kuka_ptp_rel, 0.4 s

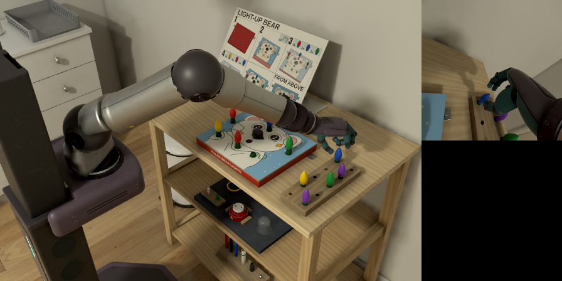R joints 60 58 45 92 38 -29 -70, 647 -312 79, 30 -19 -93, 82 -44 35, 32, tips 16 23 124, 24 70 125, 7 70 125, -10 40 66, -21 39 60. Torso joints 620. Base. Camera -244 -885 876, 48 64 -60, 77 -63 -5

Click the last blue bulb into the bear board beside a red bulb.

PTP_REL {A1 0.36, A2 1.94, A3 0.49, A4 -0.19, A5 -2.02, A6 -0.99, A7 0.50}
GRIP(20.3)
SET_thumb({thumb_x -0.3, thumb_y 4.0, thumb_z 0.0})
SET_index({index_x 0.0, index_y -4.6, index_z 0.0})
SET_middle({middle_x 0.0, middle_y -5.8, middle_z 0.0})
